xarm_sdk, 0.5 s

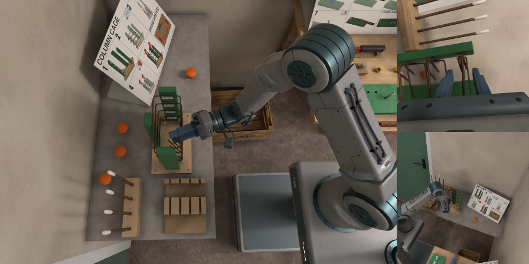R 544 -208 251, 94 32 -12, 15 -5 99, 36. Base. Camera 491 33 1028, -2 -31 -95, -100 3 2
arm.set_servo_cartesian([544.0, -208.0, 251.0, 97.0, -5.4, 108.2])
arm.set_gripper_position(278)
base.move(0.0, 0.0, 0.0)

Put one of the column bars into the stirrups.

arm.set_servo_cartesian([489.6, -217.1, 266.5, 103.1, -5.8, 106.8])
